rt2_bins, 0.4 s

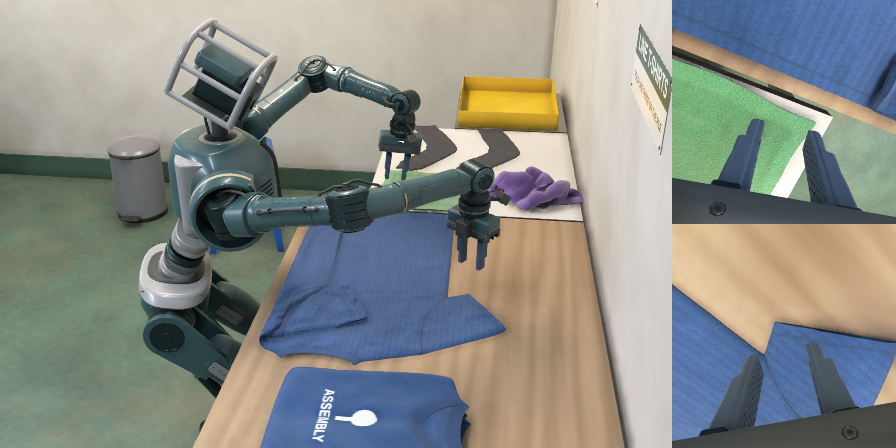R 582 -285 900, 1 2 -100, 64 -77 -1, 38. L 483 198 905, -13 -1 -99, -99 8 13, 35. Base. Camera 160 -1886 1836, 7 89 -46, 100 -9 -2

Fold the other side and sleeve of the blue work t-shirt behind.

0 131 103 125 128 128 159 166 150 106 126 127 120 116 174 128 128 128
